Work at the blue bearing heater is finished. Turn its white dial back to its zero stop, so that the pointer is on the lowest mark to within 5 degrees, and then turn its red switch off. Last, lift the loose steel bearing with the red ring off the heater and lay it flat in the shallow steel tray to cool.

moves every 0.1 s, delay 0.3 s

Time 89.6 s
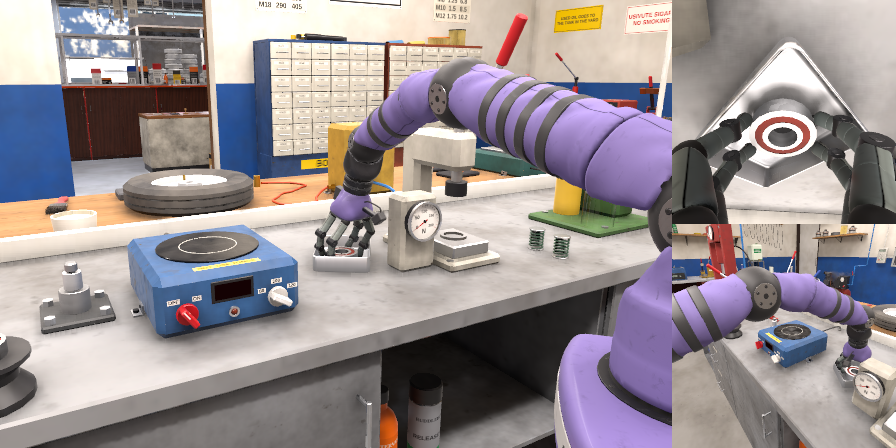C515 R504587534480596521427499432064t519460646i518540646m482538646r482460646e546501447

R499461478e496460478
R499470476500500499500i500505500e496464477
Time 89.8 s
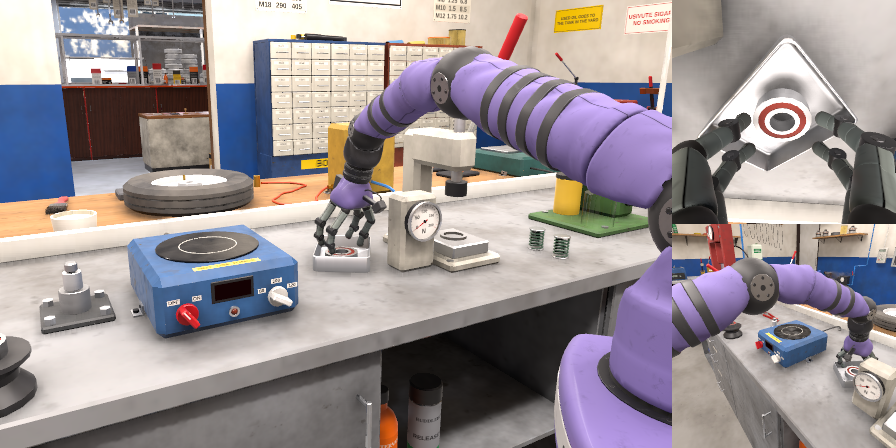C515 R503579533480596521427500432073t519455646i518544646m482544646r482456646e547495445

R499479479
R500489488r500499500
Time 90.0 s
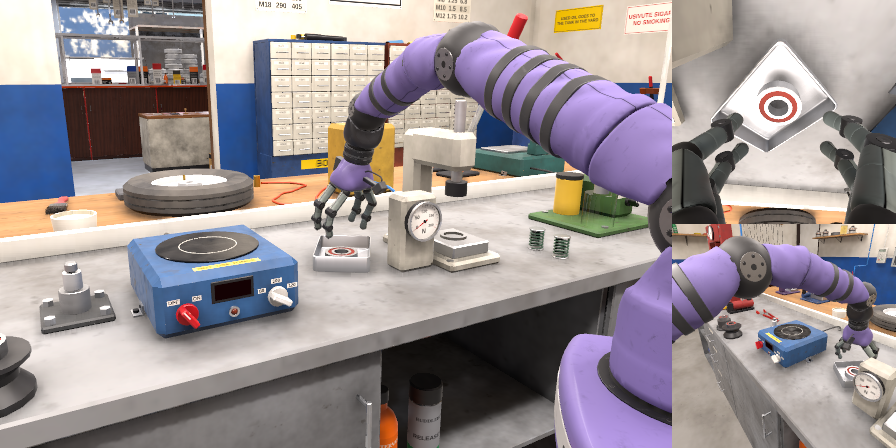C515 R503569529480596521427500432090t519446646i518553646m482553646r482447647e546485440

R500496496
hold
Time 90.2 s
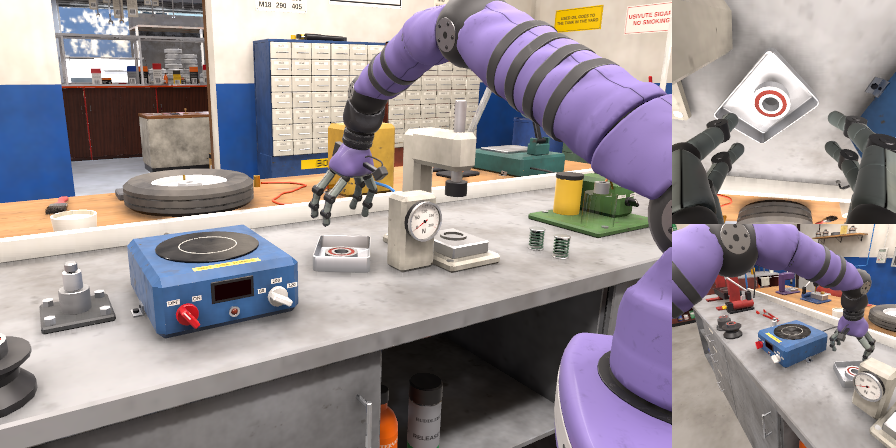C515 R503563524480596522427500432095t519445646i518555646m482555646r482445646e546479436

hold
hold
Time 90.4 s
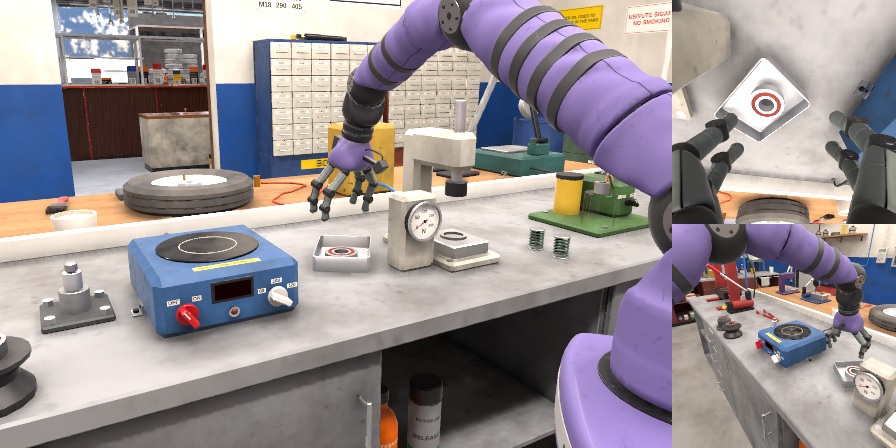C515 R503561522480596522427500432095t519444646i518556646m482555646r482445646e546478435

R500500500
hold
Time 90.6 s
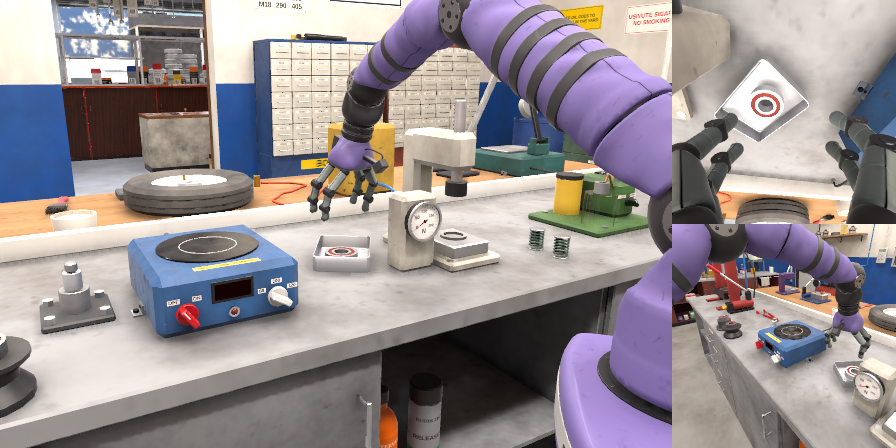C515 R503561522480596521427500432095t519444646i518556646m482555646r482445647e546478435

hold
hold
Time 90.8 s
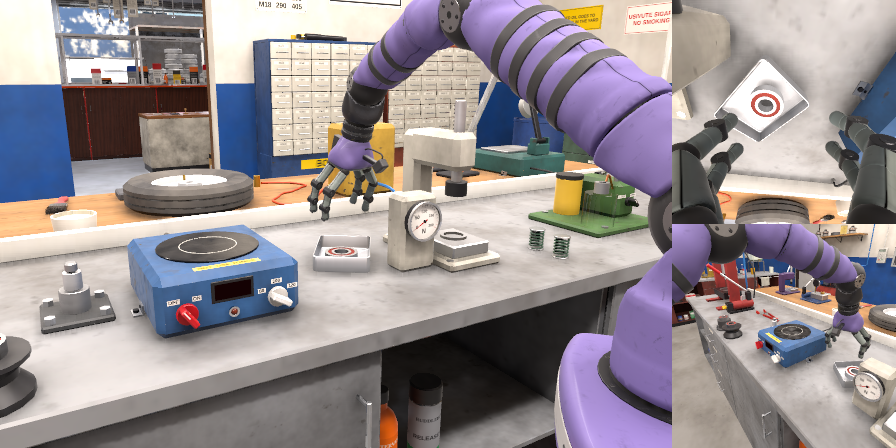C515 R503561522481596521427500432095t519444646i518556646m482555646r482445647e546478435

hold
hold
